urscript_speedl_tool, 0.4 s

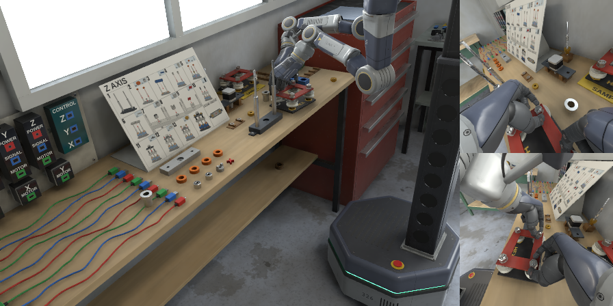R 201 618 1564, 32 85 -42, -80 0 -60, 11, tips 14 28 124, 16 65 126, 6 44 71, -10 40 63, -22 40 58. L 132 619 1488, -17 95 26, 84 0 55, 11, tips 15 -29 124, 15 -65 126, 6 -44 71, -10 -41 65, -22 -40 58. Base. Camera 698, -4 51 86, 100 8 0

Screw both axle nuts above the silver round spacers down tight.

speedl(in_tool([0.000, 0.000, 0.001, 0.00, 0.00, 0.00]), a=5) # right
rq_move(238) # right
set_thumb([0.003, 0.011, 0.001]) # right
set_index([0.003, -0.017, 0.000]) # right
set_middle([0.000, -0.002, 0.004]) # right
set_ring([0.000, 0.000, 0.007]) # right
set_little([0.001, -0.002, 0.005]) # right
speedl(in_tool([0.001, 0.000, 0.001, 0.00, 0.00, 0.00]), a=5) # left
rq_move(238) # left
set_thumb([0.000, -0.010, 0.002]) # left
set_index([0.002, 0.014, 0.000]) # left
set_middle([0.000, 0.001, 0.005]) # left
set_ring([0.000, 0.000, 0.000]) # left
set_little([0.001, 0.004, 0.006]) # left
set_base([0.000, 0.000, 0.000])
